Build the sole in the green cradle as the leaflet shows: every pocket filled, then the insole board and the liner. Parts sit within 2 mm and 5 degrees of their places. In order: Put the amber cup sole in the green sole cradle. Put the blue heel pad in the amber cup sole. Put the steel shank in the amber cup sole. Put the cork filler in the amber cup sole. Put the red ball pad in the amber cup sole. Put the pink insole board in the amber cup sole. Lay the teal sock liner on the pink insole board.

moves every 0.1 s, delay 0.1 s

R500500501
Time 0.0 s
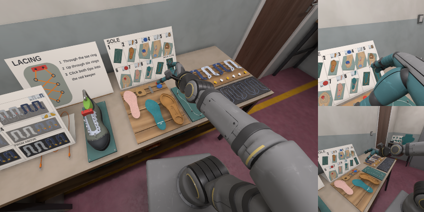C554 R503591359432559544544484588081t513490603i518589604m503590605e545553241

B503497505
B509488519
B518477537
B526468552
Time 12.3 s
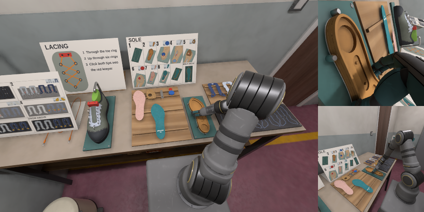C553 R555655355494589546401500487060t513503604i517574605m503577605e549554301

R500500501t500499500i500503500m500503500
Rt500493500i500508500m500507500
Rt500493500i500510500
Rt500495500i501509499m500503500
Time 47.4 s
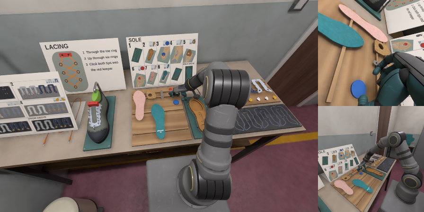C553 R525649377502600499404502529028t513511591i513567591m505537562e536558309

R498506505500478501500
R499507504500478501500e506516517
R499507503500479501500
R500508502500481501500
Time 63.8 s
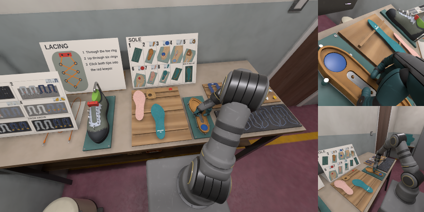C553 R555653351501600491400500491017t514518591i514561592m505536562e548559308

R467478523502497499500t499484508i499517509
R453485533502496499500t499485512i499518513
R446492538502495499500t500483511i500514510
R443498540503495499500t501489506
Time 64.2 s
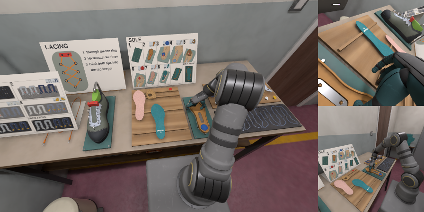C553 R541647361503600493401502487049t513499603i512585605m505536562e542558309

R442500541503495499500t500495501
R442500541504495499500t500499500
R442500541504494499500
R442499541504494499500
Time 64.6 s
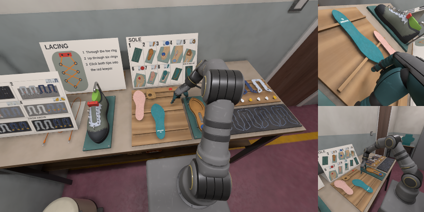C553 R522647375505600497402504481054t513493604i512583606m505536562e536563316

R443500541504495499500
R444501539504495499500
R448503536503496499500
R460506528503497499500
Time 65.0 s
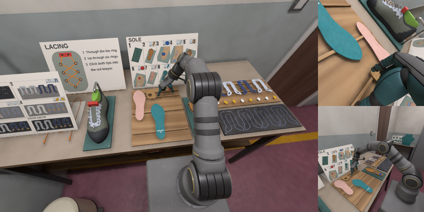C553 R503647388506600500403506475054t513493604i512583606m505536562e529573324

R474510519
R488508510
R496505505
hold
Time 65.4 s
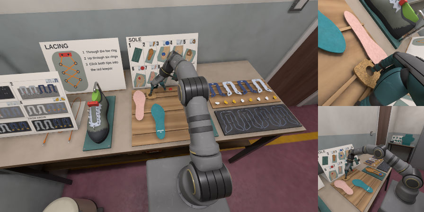C553 R496650393507600502404507474054t513493604i512583606m505536562e526580327

hold
hold
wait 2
R501504500
R501509500
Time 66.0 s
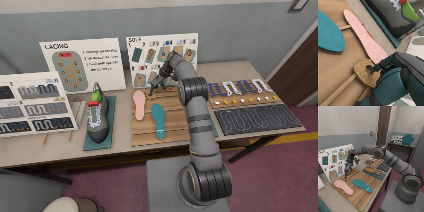C553 R496650393507600502404507474054t513493604i512583606m505536562e526580327

R501511500
R501510500
R505506502
R510503504
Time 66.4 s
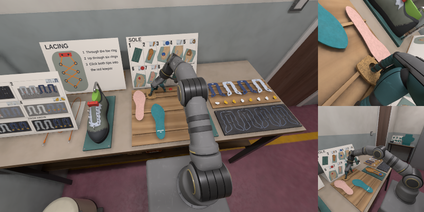C553 R497654393507600502404507474054t513493604i512583606m505536562e526581328

R514500505
R514499505
R509496503
R504493501
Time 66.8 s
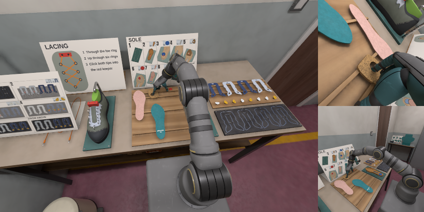C553 R501653395507600502404507474054t513493604i512583606m505536562e527583329

R501488500
R500485500
R500487500
hold
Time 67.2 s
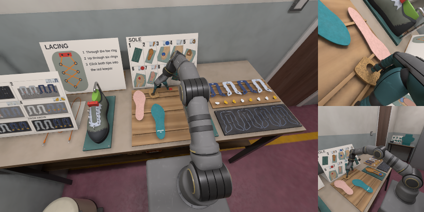C553 R501649395507600502404507474054t513493604i512583606m505536562e527581328

hold
hold
hold
R495501498499499501500t500505499i500497499
R489502497499497502500t500506498
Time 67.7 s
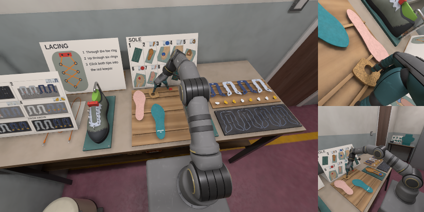C553 R501649395507600502404507474052t513495604i512583606m505536562e527581328

R481504495499495504500t500505497i500497498
R476505493499494505500t500504498i500498498
R477505493498494505500t500505501i500495501m500500499
R482504494t499501498i500499497m500501500
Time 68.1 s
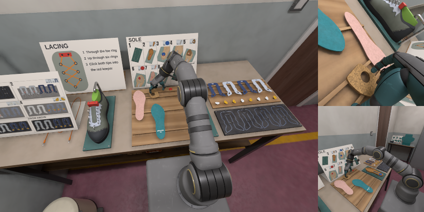C553 R493650393502600501405502468043t513501602i513578604m505536562e525583329

R490503497499497502500t500503499i500497500
Rt500506499i500495500m500500498
Rt500499500i500502500m500500501
Rt500501500i500499499m500499500
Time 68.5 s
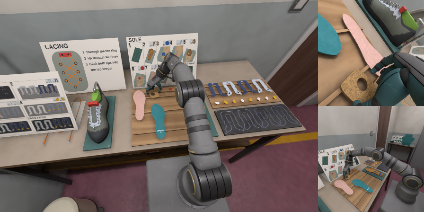C553 R490651392500600500406500465037t513506602i513574604m505537561e524585329

Rt500503500i500496499m500500497
Rm500500497
R500503500500502500500m500500497
R500508500500504500500m500500497
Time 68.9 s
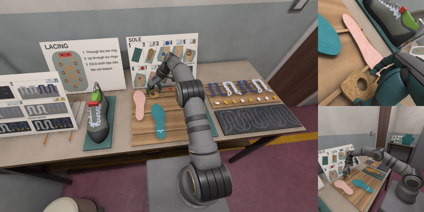C553 R490652392500600500406500465032t513509602i513571603m505537559e524585329

R499513500500505500500
R500514500m500500497
R500512499
Rt500499500i500501500m500500498
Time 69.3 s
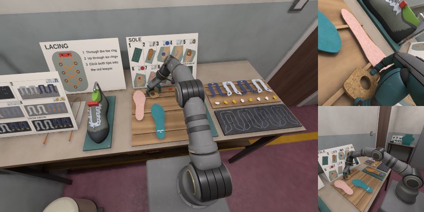C553 R490655392500600500405500470033t512508601i513572603m505537555e524584329

Rm500501499
Ri501498500
Rt501501499i501497500m500501499
R501500500
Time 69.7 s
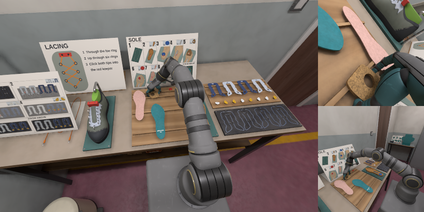C553 R490657392500600500405500470036t513507602i513573603m505538554e524585330

Rt500501500m500500499
Ri500498500
R501499500
R501492500
R504484499
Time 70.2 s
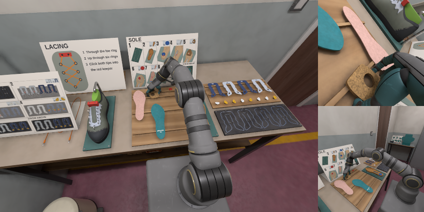C553 R490656392500600500405500470036t513507602i513573603m505538553e524585330

R517478494i500499500
R532477488500501500500
R548483482500503500500
R558490479500504500500t500500499
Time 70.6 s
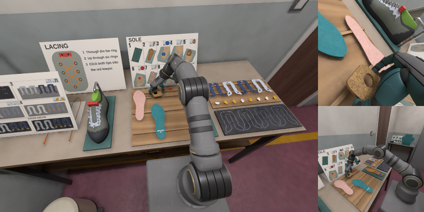C553 R499649389500600500404500471036t513507602i513573603m505538553e528577326

R563496477500505500500m500500501
R564499476500505500500
R565500475499506500500
R565500475499506500500e525485486
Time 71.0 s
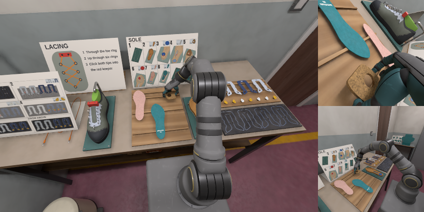C553 R520649381500600501403500477036t513506601i513573603m505538554e535568320

R565499476499506500500e525488488
R564500476499505500500e524491489
R560501477499504500500
R553503480500503500500
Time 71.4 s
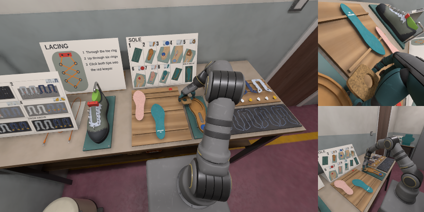C553 R542649373500600500401500483036t513506601i513573603m505538554e543564316

R539507485
R526509491
R513508495
R505504498499500499500
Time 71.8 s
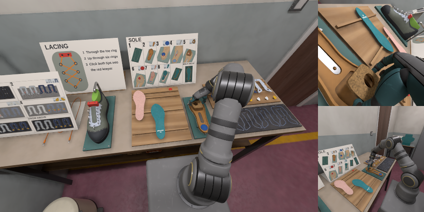C553 R552651369499600500401499485036t513506601i513573603m505538554e547565316

hold
hold
R500500501
hold
hold
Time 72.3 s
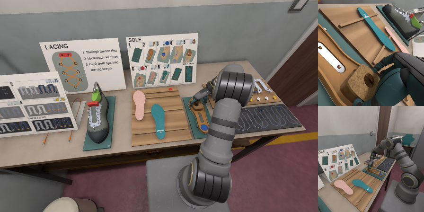C553 R553652369500600500401500485036t513506601i513573603m505538554e547565316

R501500500501500500500
R502500501504499501500
hold
R501500501503499500500
hold
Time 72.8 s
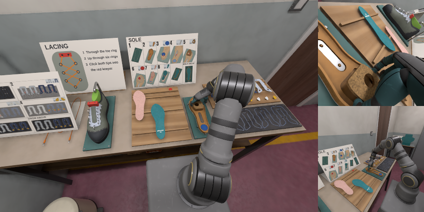C553 R553652369499600503401500484036t513506601i513573603m505538554e547565316

R500500500
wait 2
Ri500499500
Ri500499500
Rt500499501i500501501
Rt500499502i500501502
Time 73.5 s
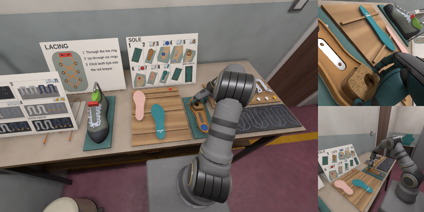C553 R553652369500600504401501483037t513506601i513573603m505538554e547565316

Ri500501502
Rt500498502i500501501m500500502
Rt500496501i500503500m500499504
Rt500495500i500504499m500500505
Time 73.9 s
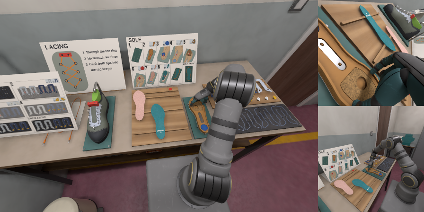C553 R553652369500600504401501483040t513504603i513575605m505537555e547565316

R500499500t500497498i500502496m500499506
R498493502t500502493i500495489
R494488506t500510488i500490488
R484486516502500501500t500511489i500490491
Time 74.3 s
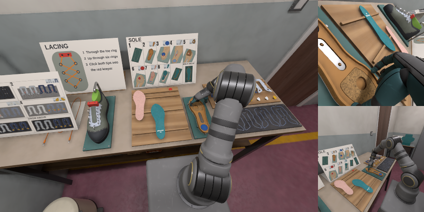C553 R553651369500600504401501483039t513503599i513573597m505536562e547564315

R473489526503501501500t500510493i501490496
R464493536505501501500i500497499
R459498540506502501500t500505499i500496500
R456500543506502501500i500498500
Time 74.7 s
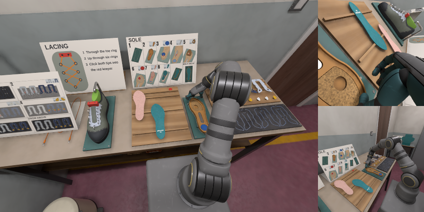C553 R544647378499600507401500484023t513514590i513564591m505536562e543566318

R455501543506502501500
R454501544507502501500t500498500
R456503543507502501500t500501500i500496499m500500498
R459507540507502502500t500499500i500499500m500500501
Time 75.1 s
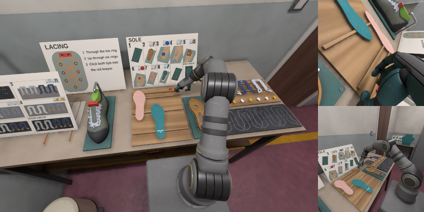C553 R529648393498599514401500486020t513516590i514561591m505536562e539573323

R464513535506502501500t500502500i500498500m500501500
R475517524i500502500m500500501
R487518513503501500500
R496513505
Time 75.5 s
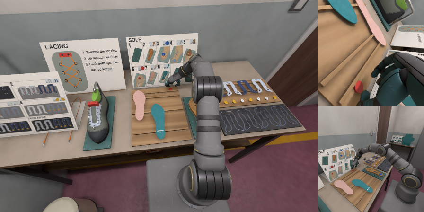C553 R517652404498598519401500488018t513518590i514560591m505537562e535580328

hold
R500502500
hold
hold
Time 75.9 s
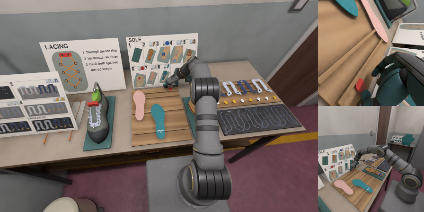C553 R517655405498598521401500488018t513518590i514561591m505536562e535581328

R501506500
R501512500
R501515500
R500514500
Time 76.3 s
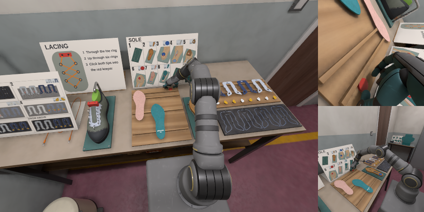C553 R517658405498598521401500488018t513518590i514561591m505536562e535582329

R500509500e505505503
Re504503502
Ri500500501
hold
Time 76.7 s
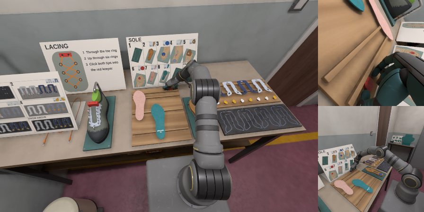C553 R517660405498598521401500488018t513518590i514561591m505536562e536583330

hold
Rt501505500i500496501
R501502500500500500500
Ri500496501
Ri501496500
Ri500496501
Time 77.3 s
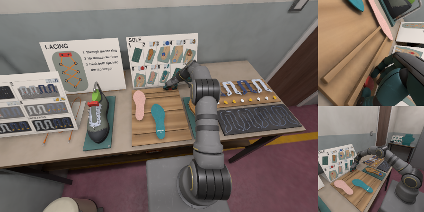C553 R516660405497598521401500488012t514523590i514558591m505536562e537583330

Rt500501501i500496501
Rt500502500i500496501
Rt500499500i500500501
Rt500501499i500498499m500500499
Rm500500497
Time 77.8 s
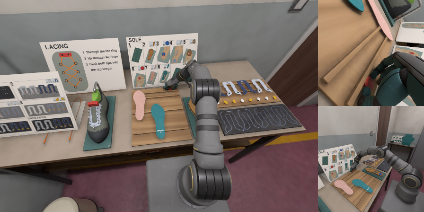C553 R516660405497598521401500488010t514523591i515555591m505536562e537583330

R502498500t501503499i501497499
R502490500m500500497
R506482495m500500497
R513475486t500502500i500498500
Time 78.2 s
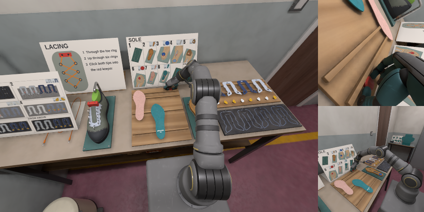C553 R517658405497598521401500488009t514523590i515554591m505536559e537582329

R524476474
R535483463t500502499
R541492456
R545497453
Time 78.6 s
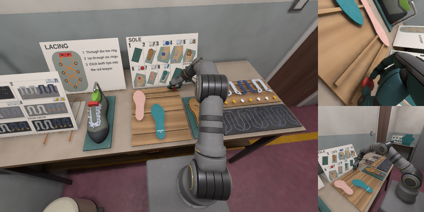C553 R525651396498598521401500488009t514524590i515554591m505536557e540570322

R545499453
R545500452t500503499i500497499
R543501454
R539502458m500501499
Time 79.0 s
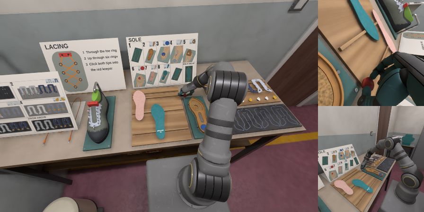C553 R540651380498598522401500489009t514524590i515554591m505536557e544562314

R532505467
R522509477
R513509487
hold
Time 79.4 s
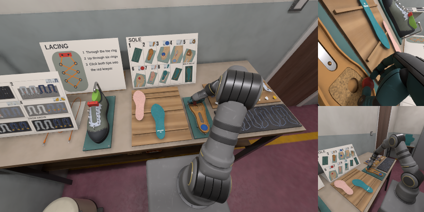C553 R550653370497598521401500488009t514524590i515554591m505537556e547560311

Rm500500501
R500501500
hold
hold
hold
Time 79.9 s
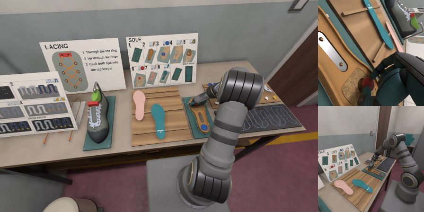C553 R551654369498598521401500488009t514524590i515554591m505537557e547560311

hold
R501500500
R501502500
R501504500
R501505500
R501504500
hold
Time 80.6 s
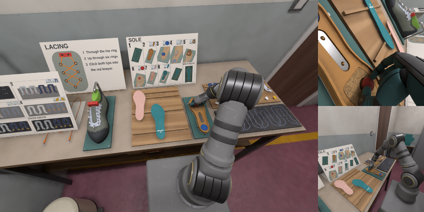C553 R551655368498598521401500488009t514524590i515554591m505537557e547561312

R500501500
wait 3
Rt500502499i500498499
Rt500501500i500499500
Rt500499500i500501500
